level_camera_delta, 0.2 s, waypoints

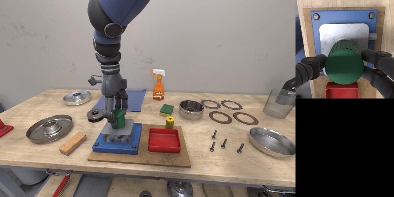R -123 289 400, 0 100 0, 15 0 99, 52, tips 0 -40 177, 15 35 178, -15 35 178. Camera 432, 0 47 88, 100 0 0

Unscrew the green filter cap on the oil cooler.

R500500501500502500506t500497500i500504500m500503500
